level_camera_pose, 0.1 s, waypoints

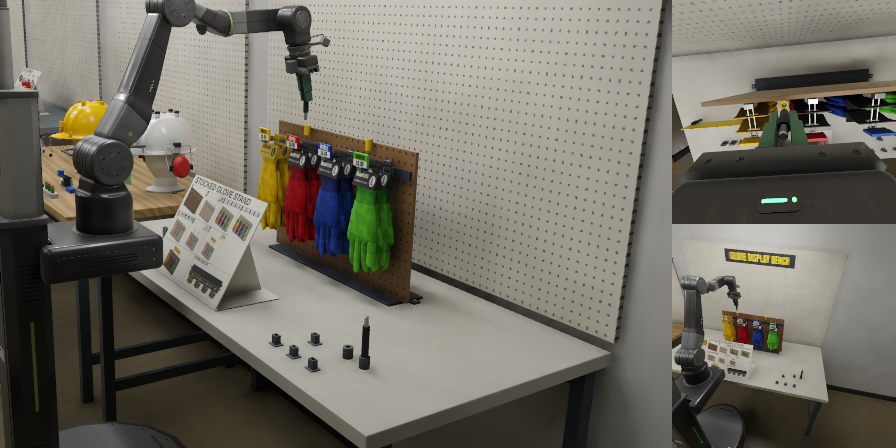R -78 216 2300, 17 98 11, 58 -1 -81, 15. Base. Camera 718, 1 25 97, 100 -4 0
R480554825517598511558499419015 B500500500

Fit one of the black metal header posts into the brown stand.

R482555826517598512558500419000
